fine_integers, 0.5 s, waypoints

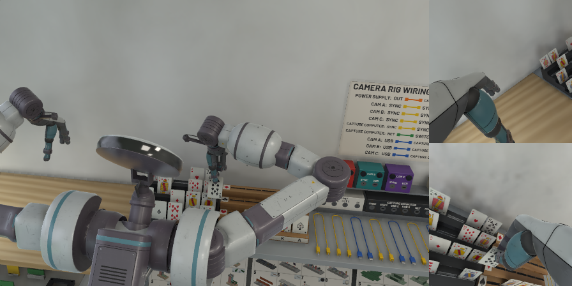R 630 -139 187, -16 -7 -99, 98 -16 -14, 0, tips 21 48 153, 25 65 155, 9 54 87. L 490 450 305, 0 0 -100, -100 0 0, 119, tips 21 14 152, 30 -130 154, 6 -130 154. Camera -953 -417 1117, 88 16 -44, 20 -98 4
63041,-13916,18665,-23374,-20074,2523,0,2140,4766,15272,2496,6463,15511,873,5416,8683,48972,45027,30451,22210,-22201,30,11900,2138,1350,15194,2992,-12959,15360,580,-13010,15448

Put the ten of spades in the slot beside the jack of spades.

60732,-22261,12418,-23203,-19956,2939,0,2177,5027,15214,2487,6211,15451,870,5413,8717,48976,45021,30462,22221,-22197,-8,11900,2137,1350,15194,2994,-12958,15361,580,-13009,15449
